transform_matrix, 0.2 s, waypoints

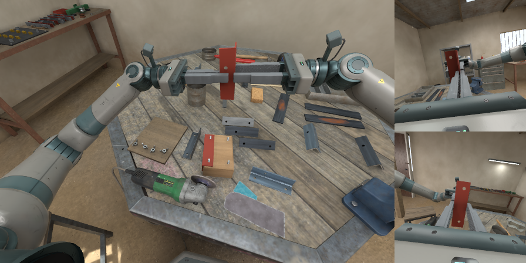R 589 -7 357, 0 99 -11, 100 0 0, 39. L 571 29 353, 0 -99 12, -100 0 0, 3. Base. Head 11 47. Camera 134 16 598, 66 13 -73, 20 -98 0
right matrix: 0.004 1.000 0.000 0.589 0.110 0.000 0.994 -0.007 0.994 -0.004 -0.110 0.357; gripper: 0.039
left matrix: -0.003 -1.000 -0.003 0.571 0.119 0.002 -0.993 0.029 0.993 -0.003 0.119 0.353; gripper: 0.003
base: 0.000 0.000 0.000
head: 0.199 0.821

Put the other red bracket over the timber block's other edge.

right matrix: 0.002 1.000 0.003 0.588 0.109 -0.003 0.994 -0.007 0.994 -0.002 -0.109 0.357; gripper: 0.030
left matrix: -0.004 -1.000 0.000 0.571 0.108 0.000 -0.994 0.028 0.994 -0.004 0.108 0.354; gripper: 0.000
base: 0.000 0.000 -0.001
head: 0.197 0.821
